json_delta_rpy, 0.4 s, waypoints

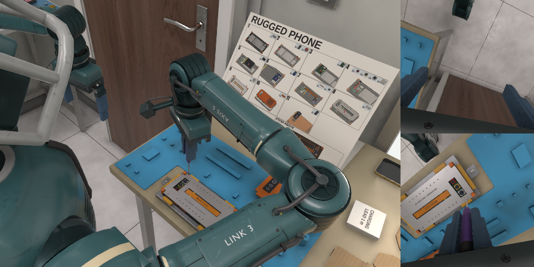R 393 -35 952, 0 0 -100, 37 93 0, 14. L 305 232 982, 0 1 -100, -18 98 1, 110. Base. Camera 15 -400 1495, 55 49 -68, 68 -73 3

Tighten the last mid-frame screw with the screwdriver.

{"right": {"position": {"x": 0.1, "y": -0.3, "z": -4.9}, "grip": 0.00}, "left": {"position": {"x": 0.0, "y": -0.2, "z": 0.1}, "rotation": {"roll": 0.0, "pitch": -0.2, "yaw": 0.2}}, "base": {"forward": 0.1, "left": 0.1, "turn_left": 0.0}}
